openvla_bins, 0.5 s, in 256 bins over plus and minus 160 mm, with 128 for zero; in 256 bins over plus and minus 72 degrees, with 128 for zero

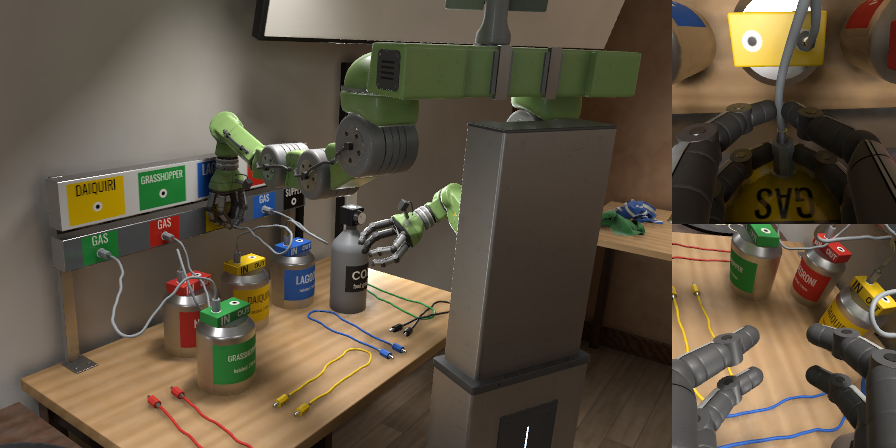R 86 69 1582, -85 51 -14, -45 -55 71, 34, tips 18 -25 147, 18 25 147, -18 25 147, -18 -25 147. L -295 -5 1693, -6 95 30, -65 19 -73, 1, tips 18 5 147, 18 -13 147, -18 -13 146, -18 13 145. Base. Camera 767, 4 -96 -28

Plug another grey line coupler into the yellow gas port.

127 128 129 128 128 128 69 128 128 128 128 128 128 128 128 128 128 128 128 132 131 126 127 128 127 0 128 139 141 128 115 148 128 114 146 128 143 146 128 128 128
